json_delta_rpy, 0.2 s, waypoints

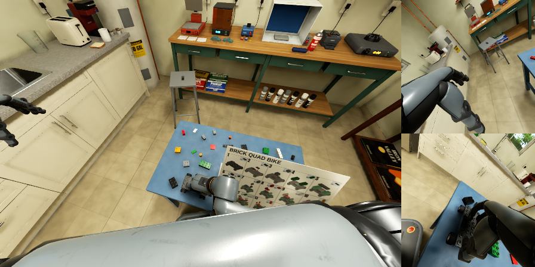R 268 -26 54, 1 -6 -100, 57 82 -4, 26, tips 18 18 107, 27 77 111, 6 44 75, -13 41 66. L 434 471 413, 1 0 -100, -100 0 -1, 96, tips 17 13 122, 29 -106 123, 6 -107 125, -18 -107 121. Base. Head -7 55. Camera 122 -9 719, 57 -7 -82, -13 -99 0

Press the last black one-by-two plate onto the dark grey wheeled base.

{"right": {"position": {"x": -0.1, "y": 0.2, "z": 0.4}, "grip": 0.26, "thumb": {"thumb_x": -0.1, "thumb_y": 0.0, "thumb_z": 0.0}, "index": {"index_x": 0.0, "index_y": -2.2, "index_z": -1.3}, "middle": {"middle_x": 0.0, "middle_y": 0.0, "middle_z": 0.1}, "ring": {"ring_x": -0.2, "ring_y": 0.0, "ring_z": -0.8}}, "left": {"position": {"x": 0.1, "y": 0.0, "z": -0.1}}}
